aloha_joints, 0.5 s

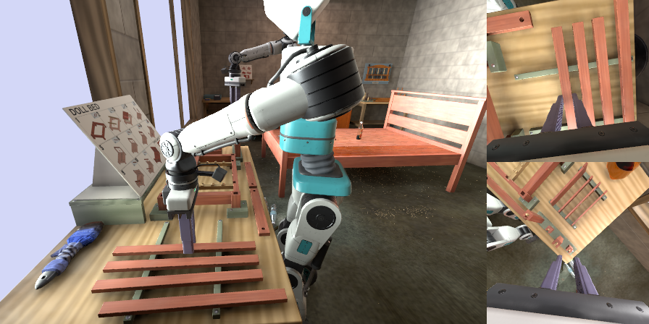R joints -26 125 22 105 -61 75 -28, 419 -380 254, 0 0 -100, 80 -60 0, 30. L joints 70 92 -95 109 -98 66 34, 323 481 32, 0 0 -100, -27 96 0, 23. Torso joints 396. Base. Camera 99 896 425, 19 -91 -36, -98 -21 1
[1.222, 1.603, -1.662, 1.903, -1.708, 1.153, 0.597, 0.18, -0.448, 2.185, 0.386, 1.828, -1.065, 1.313, -0.484, 0.23, 0.396, 0.000, 0.000, 0.000]

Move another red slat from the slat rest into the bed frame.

[1.270, 1.648, -1.578, 2.020, -1.684, 1.285, 0.583, 0.00, -0.448, 2.184, 0.385, 1.828, -1.066, 1.313, -0.485, 0.23, 0.396, 0.000, 0.000, 0.000]
